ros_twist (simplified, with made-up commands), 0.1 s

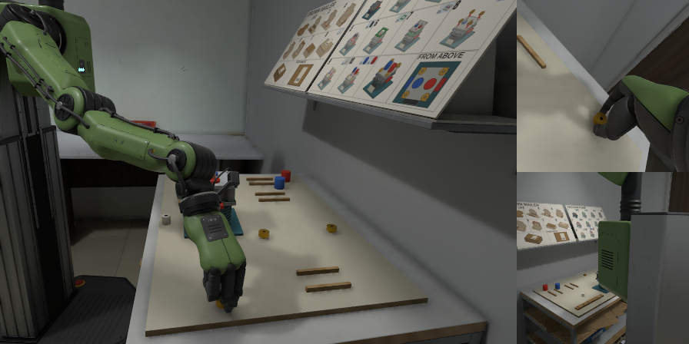R 616 -586 848, 0 0 -100, 54 -84 0, 11, tips 15 28 124, 15 63 126, 6 44 74, -10 40 66. Base. Camera 646 -1007 1193, 2 95 -30, 100 0 7

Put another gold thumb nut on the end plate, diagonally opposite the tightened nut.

twist: {linear: {x: 0.000, y: 0.000, z: 0.000}, angular: {x: 0.00, y: 0.00, z: 0.00}}
gripper: {position: 0.000}
thumb: {thumb_x: 0.009, thumb_y: 0.032, thumb_z: -0.008}
index: {index_x: 0.011, index_y: -0.050, index_z: -0.007}
middle: {middle_x: 0.000, middle_y: 0.000, middle_z: 0.000}
ring: {ring_x: 0.000, ring_y: 0.000, ring_z: 0.000}
cmd_vel: {linear: {x: 0.000, y: 0.000}, angular: {z: 0.00}}
